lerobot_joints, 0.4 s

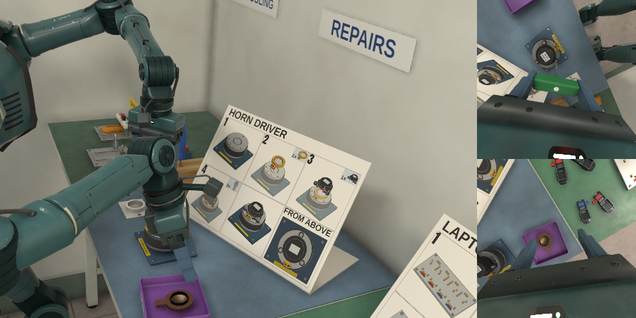R joints 59 72 -58 121 -114 87 54, 442 -335 147, 33 -9 -94, -15 -99 4, 80. L joints 111 5 -105 91 111 -77 135, 409 -49 198, 0 0 -100, -81 58 0, 75. Torso joints 384. Base. Camera 293 -1089 707, 25 87 -42, 97 -24 9
{"right_j1.pos": 59.3, "right_j2.pos": 71.7, "right_j3.pos": -58.4, "right_j4.pos": 121.1, "right_j5.pos": -114.5, "right_j6.pos": 87.0, "right_j7.pos": 53.9, "right_grip.pos": 73, "left_j1.pos": 110.9, "left_j2.pos": 5.1, "left_j3.pos": -105.4, "left_j4.pos": 90.6, "left_j5.pos": 111.5, "left_j6.pos": -77.4, "left_j7.pos": 134.6, "left_grip.pos": 69, "t1.pos": 383.8, "forward.pos": 0.0, "left.pos": 0.0, "turn_left.pos": 0.0}

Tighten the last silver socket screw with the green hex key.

{"right_j1.pos": 59.3, "right_j2.pos": 71.7, "right_j3.pos": -58.4, "right_j4.pos": 121.1, "right_j5.pos": -114.6, "right_j6.pos": 86.9, "right_j7.pos": 53.9, "right_grip.pos": 73, "left_j1.pos": 111.9, "left_j2.pos": 4.3, "left_j3.pos": -108.8, "left_j4.pos": 91.1, "left_j5.pos": 112.8, "left_j6.pos": -73.8, "left_j7.pos": 162.4, "left_grip.pos": 60, "t1.pos": 384.7, "forward.pos": -0.1, "left.pos": -0.1, "turn_left.pos": 0.0}
